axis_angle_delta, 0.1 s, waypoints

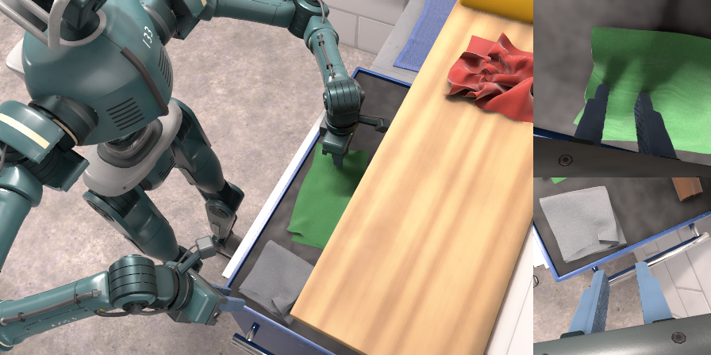R 471 -260 580, 36 36 -86, 93 -21 30, 27. L 468 174 412, 0 0 -100, 9 -100 0, 26. Base. Camera 736 -403 1417, -34 39 -86, 86 49 -12

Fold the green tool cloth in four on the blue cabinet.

right position: 0.0 0.0 -0.1; rotation: -0.70 -0.55 0.46 0.7
left position: 0.0 0.0 -1.0; rotation: -0.75 0.16 -0.64 0.9
base: 0.0 0.0 0.0
